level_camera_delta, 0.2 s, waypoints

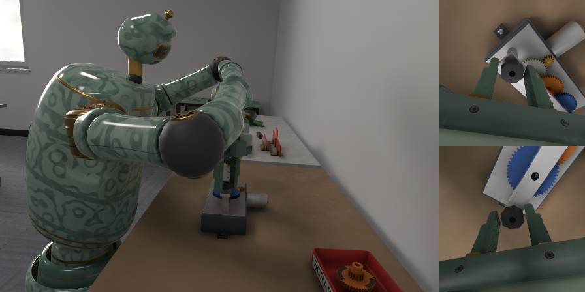R 30 262 707, 0 100 -1, 79 1 62, 36. L 47 263 910, 0 100 0, 51 0 -86, 36. Base. Camera 383, 1 23 97, 100 -5 0

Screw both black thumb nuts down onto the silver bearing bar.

R501499500501448500500 L500501500500447500500
